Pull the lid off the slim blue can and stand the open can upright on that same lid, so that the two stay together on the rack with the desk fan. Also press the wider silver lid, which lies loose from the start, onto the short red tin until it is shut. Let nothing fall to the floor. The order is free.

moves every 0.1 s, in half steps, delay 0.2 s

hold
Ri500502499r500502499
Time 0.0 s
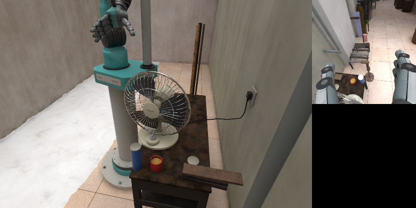C529 R458520410499546411400504504106t500436622i519562623m500562623r481562623

Ri500509496r500509496
Ri500512494r500512494
Ri500520488r500520488
hold
Ri500512491r500512491
Ri500505496r500505496
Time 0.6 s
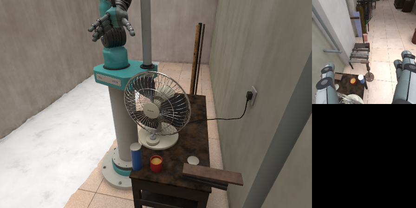C529 R458520410499546411400504504106t500436622i519578615m500562623r481578615

Ri500503497r500503497
hold
R502514496503496500500t500504500m500496500
R504534489508492504500t500507500m500493500
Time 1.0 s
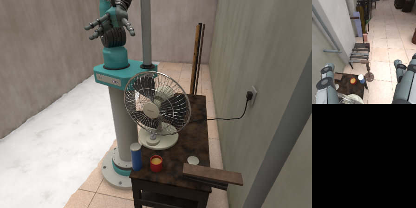C529 R458520410499546411400504504106t500436622i519585610m500562623r481585610

R508558481510486507500t500510500m500490500
R510576477514482509500t500511500m500490500
R511588471517480509500t500510499m500489499
R513594470517478509500t500508499m500489499
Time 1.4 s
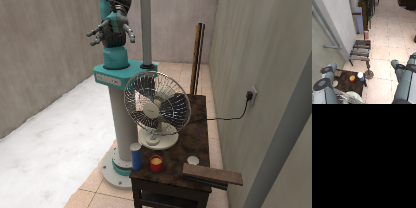C529 R460529407503551414400500496095t500444622i519583611m500554624r481583611

R513598470517476509500t500506500m500489500
R513600470517474509500t500506500m500490500
R511600469519474508500t500506500m500494500
R513598470519474508500t500508500m500495500
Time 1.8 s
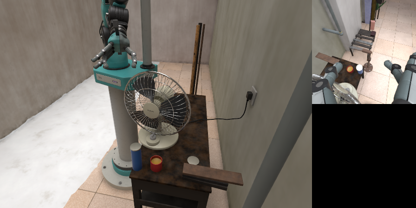C529 R462550401512562423402494480074t500452622i519583611m500541623r481583611

R513598470516474508500t500509500
R511598471516474508500t500501500m500493500
R510600470516472508500t500510499i500501499m500478496r500501499
R511600471516472505500t500499500i500503497m500501500r500503497
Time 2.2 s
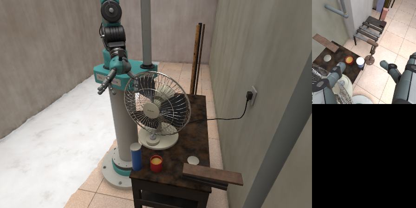C529 R465572395522573435408492461061t500460622i519583611m500535623r481583611

R511598471516472505500t500502500m500505501
R511596474514472505500t500501500
R510588477512474503500m500505500
R511576481512478503500
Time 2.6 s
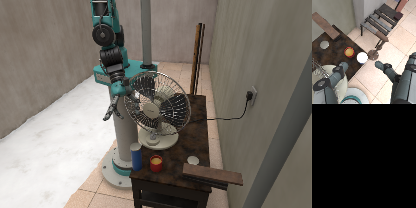C529 R468593389530581449419494442055t500462622i519583611m500531623r481583611

R511560484510482503500
R510550487507486502500
R507532492503490500500
R503514498
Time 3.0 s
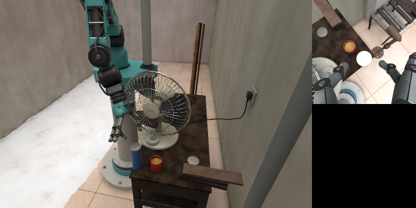C529 R470609385535585461429497430056t500463622i519583611m500534623r481583611

hold
hold
R500500500
R502512496
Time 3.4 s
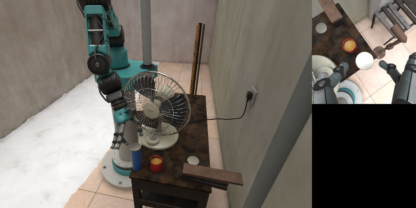C529 R471612384536586463431498427056t500463622i519583611m500534623r481583611

R504528492
R506534491
R505534494
R502528499
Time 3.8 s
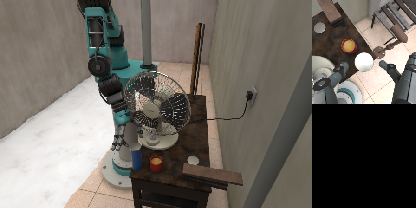C529 R471616383536586463431498427056t500463622i519583611m500534623r481583611

R500522500
R500512500
hold
R500500500
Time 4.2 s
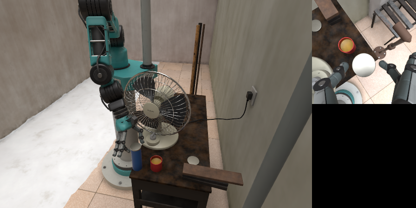C529 R472621383536586463431498427056t500464622i519583611m500534623r481583611

hold
hold
R500502500
hold
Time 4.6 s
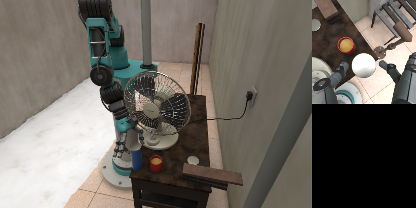C529 R472621383536585463431497427056t500463622i519583611m500534623r481583611

hold
hold
Rt500503500m500496500
Rt500507500m500493500
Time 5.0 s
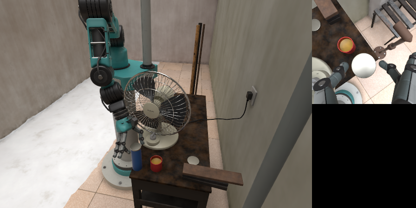C529 R472621383536586463431497427056t500463622i519583611m500534623r481583611

Rt500510500m500490500
Rt500512500m500489500
Rt500503500m500498500
Rt500508498i500502498m500487497r500502498
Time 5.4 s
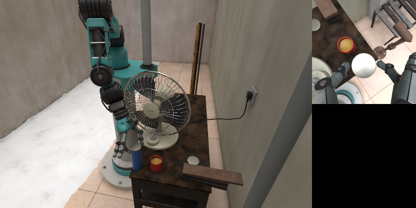C529 R472621383536586463431497427043t500470622i519583611m500527623r481583611

Rt500517494i500499500m500471489r500499500
Rt500527489i500497502m500460479r500497502
R500500500i500496503m500462481r500496503
Rt500528489i500497502m500461479r500497502
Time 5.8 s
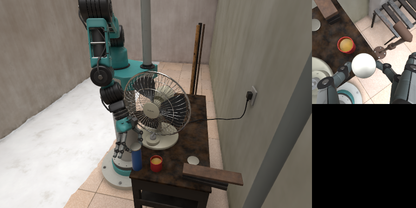C529 R472621383536586463431497427036t500473621i519581613m500524623r481581613

Ri500498501r500498501
hold
hold
Rt500514496i500502499m500478493r500502499
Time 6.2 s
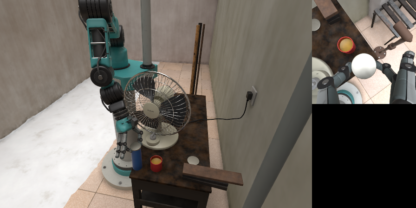C529 R472622383536586463431497427035t500474621i519573619m500524622r481573619

Rt500499500m500499500
Rm500501500
hold
Rt500500499
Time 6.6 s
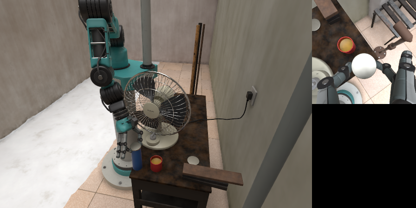C529 R472622383536586463431497427038t500473621i519573619m500526623r481573619

Rt500499500m500499500
Rt500496500m500503500
Rt500491501i500506496m500508500r500506496
Rt500490501i500508494m500509500r500508494
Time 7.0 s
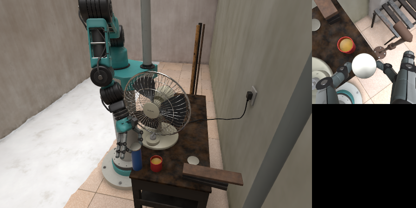C529 R472622383536586463431497427041t500471621i519574618m500527623r481574618

Rt500494500i500506495m500506500r500506495
Rt500498500
Ri500503497r500503497
Rt500501500
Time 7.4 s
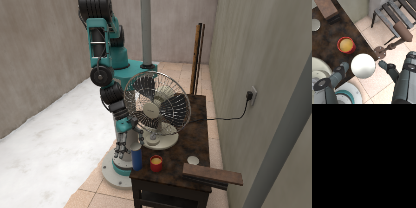C529 R472621383536585463431497427057t500463622i519579615m500535623r481579615

hold
R500498500
R500494500
R500492500
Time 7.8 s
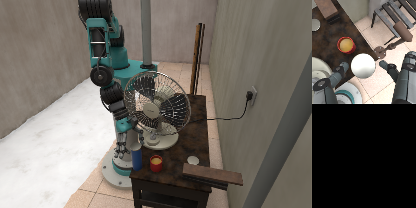C529 R472621383536586463431497427056t500464622i519578615m500535623r481578615

hold
hold
hold
hold
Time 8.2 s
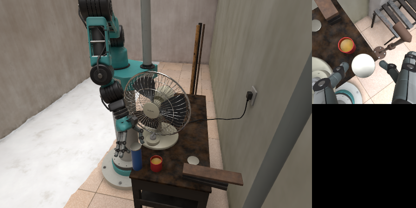C529 R472620383536586463431497427056t500464622i519578615m500535623r481578615

R501498502
hold
hold
hold
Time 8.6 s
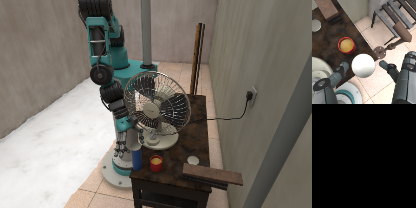C529 R472620383536586463431497427056t500464622i519578615m500535623r481578615

Rt500503500i500508493m500496500r500508493
Rt500505500m500495500
Rm500495500
Rt500505500m500495500
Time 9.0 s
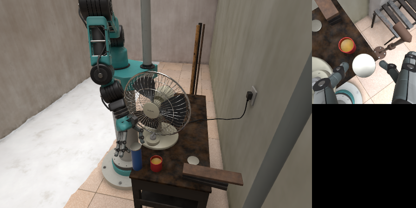C529 R472620383536586463431497427054t500465622i519579614m500534623r481579614

Rt500505500m500495500
Rt500505500m500495500
Rt500505500m500495500
Rt500502500m500499500
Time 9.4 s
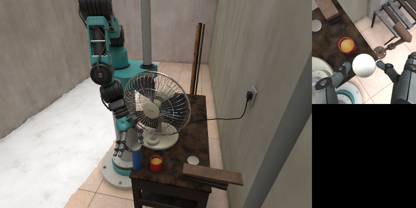C529 R472620383536586463431497427043t500470622i519582612m500528623r481582612

Rt500510498i500503497m500484496r500503497
Rt500520494i500501499m500469488r500501499
Rt500528489i500498502m500460479r500498502
Rt500528489i500496503m500461480r500496503
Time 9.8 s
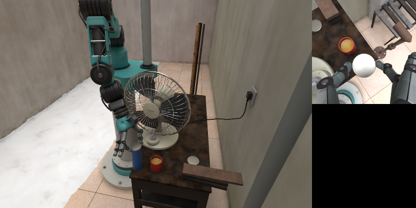C529 R472620383536586463431497427039t500472622i519582612m500526623r481582612

Rt500529489i500496503m500461480r500496503
Ri500496503r500496503
Ri500496502r500496502
hold
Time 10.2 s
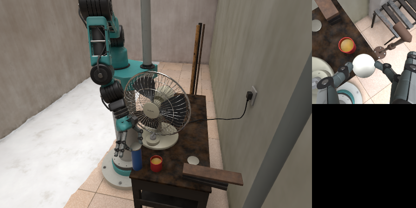C529 R472620383536586463431497427037t500473621i519578616m500525622r481578616

hold
R500508500i500495503r500495503
R500516500
R498516501501500502500i500494503r500494503
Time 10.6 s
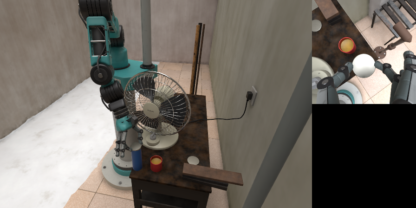C529 R472620383536585463431497427037t500473621i519574618m500525622r481574618

hold
hold
R498514501i500497501r500497501
R498516501
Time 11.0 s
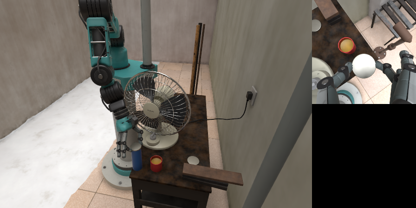C529 R472621383536585463431497427037t500473621i519567621m500525622r481567621

hold
hold
R498516501
R498518501
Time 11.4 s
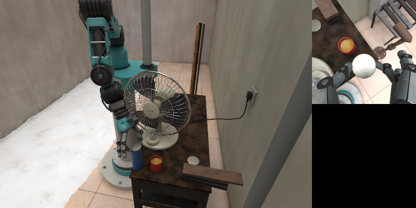C529 R472621383536585463431497427037t500473621i519565622m500525622r481565622

hold
hold
R498518501
R498520501
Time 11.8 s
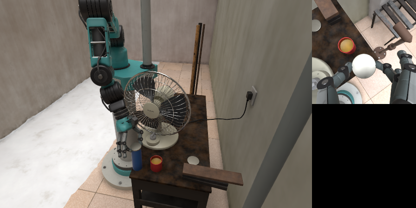C529 R472621383536585463431497427037t500473621i519565622m500525622r481565622

hold
hold
R498520501
R498522501
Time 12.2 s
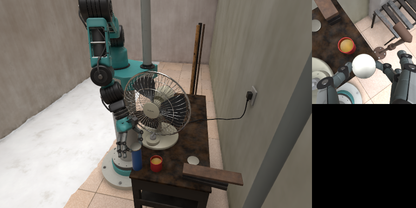C529 R472621383536585462431497427037t500473621i519565622m500525622r481565622

hold
hold
R500512503
R500502503
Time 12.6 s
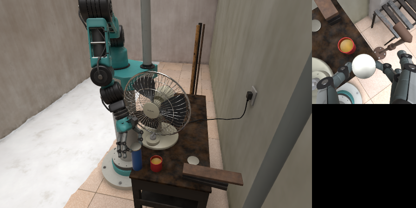C529 R472621383537585462431497427037t500473621i519565622m500525622r481565622

R498504501
hold
hold
R498514501
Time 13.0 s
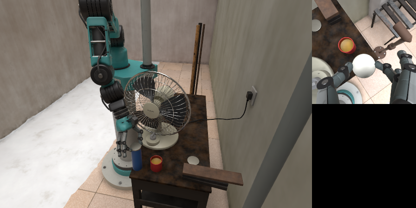C529 R472621383536586463431497427037t500473621i519565622m500525622r481565622

R498524501
R498524501
R500524503
hold
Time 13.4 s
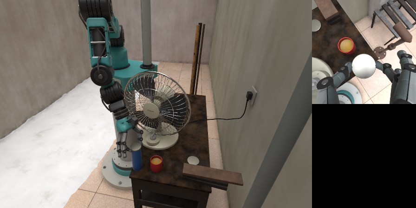C529 R472621383536585462431497427037t500473621i519565622m500525622r481565622

hold
hold
hold
R498502501
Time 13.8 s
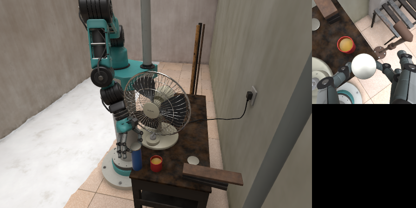C529 R472623383536585463431497427034t500475621i519565622m500524622r481565622

R498492501
R500490500
hold
hold
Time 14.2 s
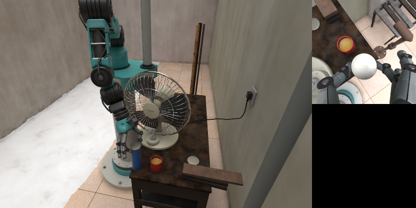C529 R472622383536586463431497427034t500475621i519565622m500524622r481565622

hold
hold
hold
R500498500
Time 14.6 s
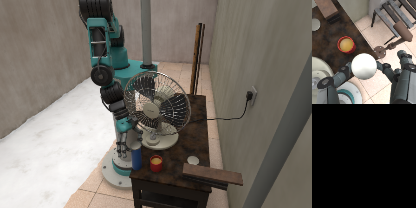C529 R472621383536586463431497427034t500475621i519565622m500524622r481565622

hold
hold
R500502500
R500504500
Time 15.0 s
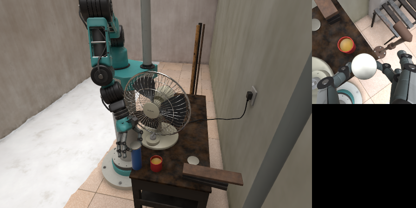C529 R472621383536586463431497427034t500475621i519565622m500524622r481565622

R500504500
hold
hold
hold
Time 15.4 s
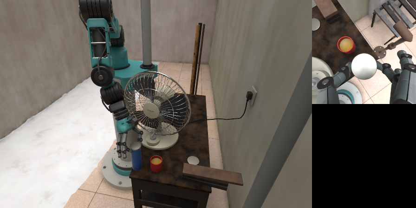C529 R472622383536586463431497427034t500475621i519565622m500524622r481565622

Rt500514496m500479493
Rt500501500m500499500
Rt500499500m500501500
hold
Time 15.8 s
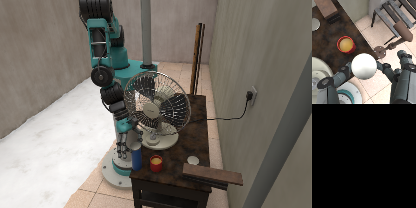C529 R472622383536586463431497427035t500474621i519565622m500524622r481565622

Rt500499500
Rt500499500m500499500
Rt500495500i500501499m500504500r500501499
Rt500493500i500510495m500506500r500510495
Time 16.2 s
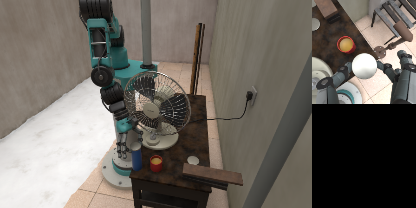C529 R472622383536586463431497427039t500472621i519565622m500527623r481565622

Ri500514492m500507500r500514492
Rt500496500i500513493m500504500r500513493
Rt500498501i500510493r500510493
Ri500508494r500508494
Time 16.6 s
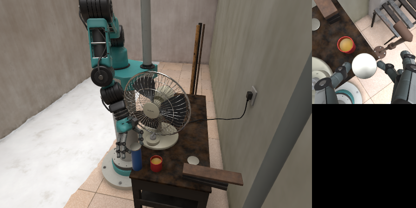C529 R472622383536586463431497427050t500467621i519575617m500532623r481575617

R500496500502500499500i500507495r500507495
R497486500
R497480500502500499500
R497480500503500498500i500501499r500501499
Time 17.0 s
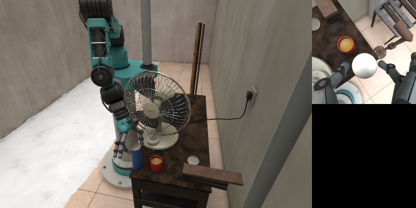C529 R472621383536586464431498427052t500465622i519584610m500533623r481584610

R499484498
hold
hold
hold
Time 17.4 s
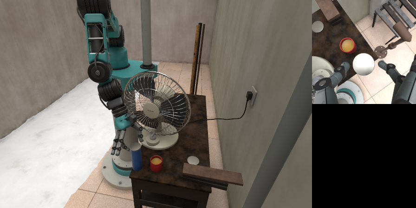C529 R472617383537586465431500427052t500465622i519586609m500533623r481586609

hold
hold
R500502500
hold
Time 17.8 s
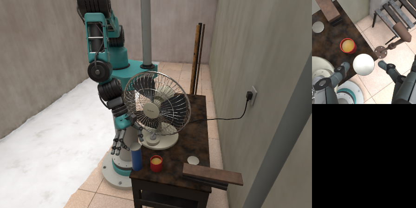C529 R472617383537586465431500427052t500465622i519586608m500533623r481586608

hold
hold
Rt500503500m500497501
Rt500507500m500493501
